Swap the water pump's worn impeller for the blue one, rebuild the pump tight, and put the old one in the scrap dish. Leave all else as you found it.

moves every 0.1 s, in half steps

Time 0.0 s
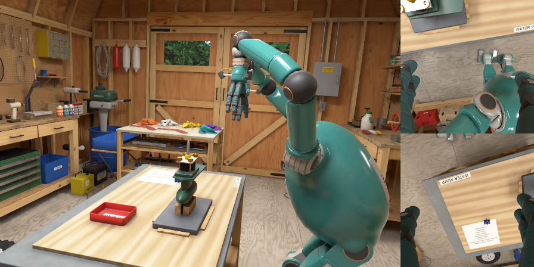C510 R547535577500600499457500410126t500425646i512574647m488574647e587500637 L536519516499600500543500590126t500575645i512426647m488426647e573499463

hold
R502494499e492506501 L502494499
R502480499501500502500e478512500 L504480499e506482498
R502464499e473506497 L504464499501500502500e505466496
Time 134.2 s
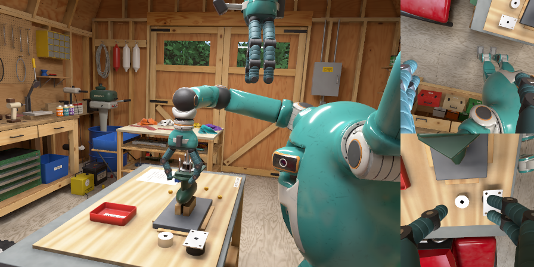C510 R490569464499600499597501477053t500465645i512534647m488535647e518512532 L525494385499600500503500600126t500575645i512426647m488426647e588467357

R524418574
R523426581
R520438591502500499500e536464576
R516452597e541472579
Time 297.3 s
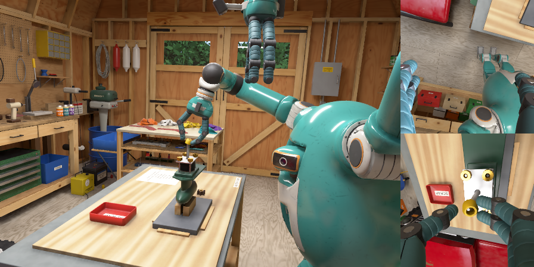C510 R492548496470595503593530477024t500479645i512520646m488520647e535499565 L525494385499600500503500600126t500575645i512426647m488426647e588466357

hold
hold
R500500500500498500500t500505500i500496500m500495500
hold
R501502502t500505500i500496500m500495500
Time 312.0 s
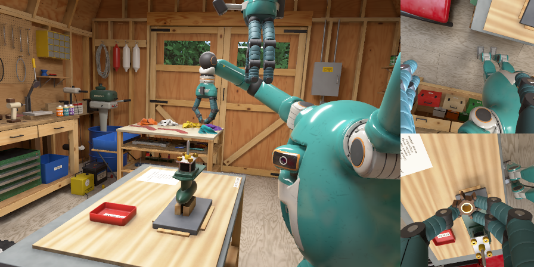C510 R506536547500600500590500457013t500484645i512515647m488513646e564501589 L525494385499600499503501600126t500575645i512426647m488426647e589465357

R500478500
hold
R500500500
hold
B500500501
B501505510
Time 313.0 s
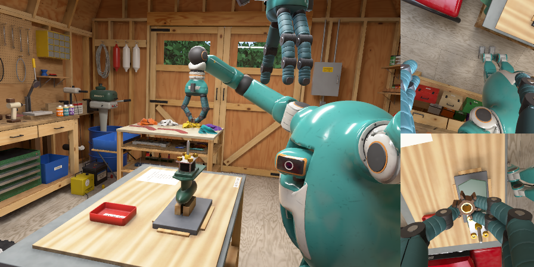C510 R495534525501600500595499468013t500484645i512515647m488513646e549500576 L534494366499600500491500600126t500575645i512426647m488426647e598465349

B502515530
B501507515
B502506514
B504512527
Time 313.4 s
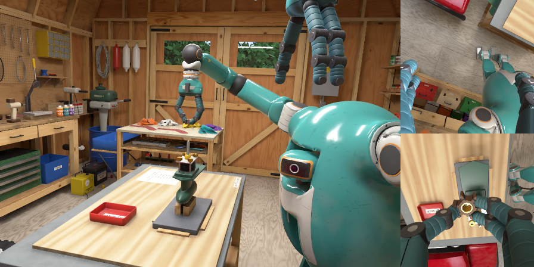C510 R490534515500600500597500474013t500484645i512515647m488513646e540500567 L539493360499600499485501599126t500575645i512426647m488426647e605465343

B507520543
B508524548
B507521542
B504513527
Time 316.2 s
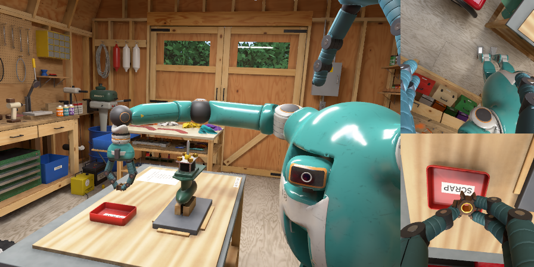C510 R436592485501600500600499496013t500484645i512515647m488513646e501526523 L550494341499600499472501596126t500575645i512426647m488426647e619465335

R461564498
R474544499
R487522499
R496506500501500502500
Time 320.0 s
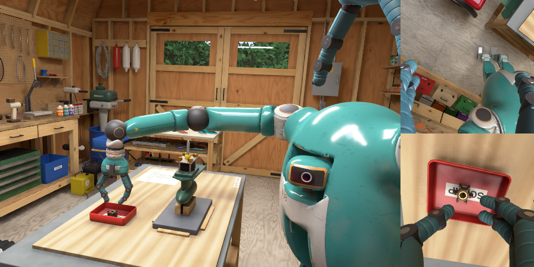C510 R433598484499600500600501502033t500474645i512525647m488523646e500531519 L550494341499600499472501596126t500575645i512426647m488426647e619465335

R542398503i500499500
R548408503
R542430503
R529454502
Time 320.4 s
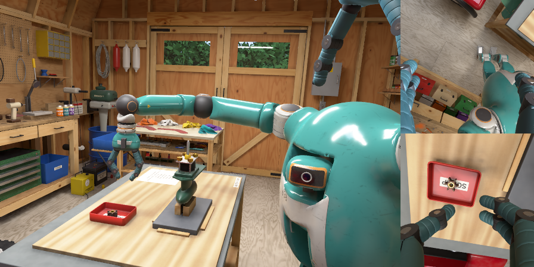C510 R442579485499600500600501502032t500475646i512524647m488524646e504521528 L550494341499600499472500596126t500575645i512426647m488426647e619465335

R513478499
hold
hold
hold
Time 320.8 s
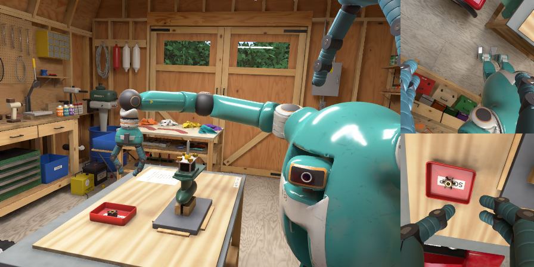C510 R444576485500600500600500502032t500475646i512524647m488524646e504519529 L550494341499600499472501596126t500575645i512426647m488426647e619465335

hold
hold
hold
hold
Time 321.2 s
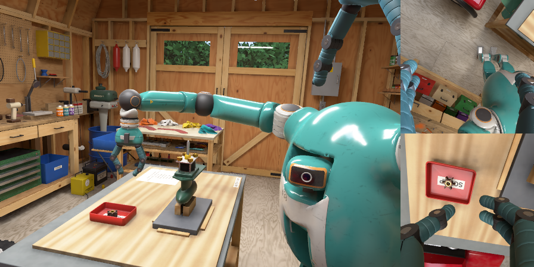C510 R444576485500600500600500502032t500475646i512524647m488524646e504519529 L550494341499600499472501596126t500575645i512426647m488426647e619465335

hold
hold
hold
hold
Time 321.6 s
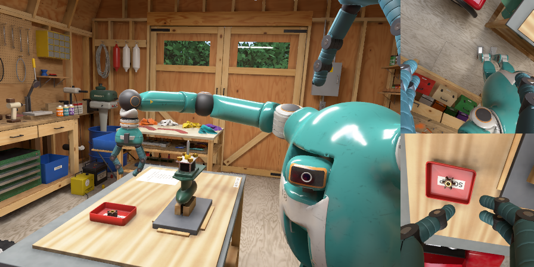C510 R444576485500600500600500502032t500475646i512524647m488524646e504519529 L550494341499600499472501596126t500575645i512426647m488426647e619465335

done
